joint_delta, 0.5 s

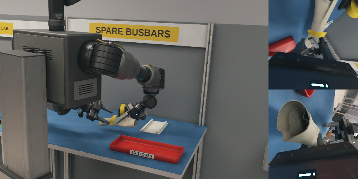R joints 72 -1 -104 43 -70 51 57, 467 23 949, -60 55 -58, -71 -2 70, 18. L joints 23 34 -83 128 38 -52 -31, 426 55 983, 72 -49 -48, 67 32 67, 57. Torso joints 879. Base. Camera -697 -1003 1514, 76 60 -23, 63 -78 4

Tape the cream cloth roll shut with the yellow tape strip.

R500503504504499498500497 L532508495451438527586500 B500500500
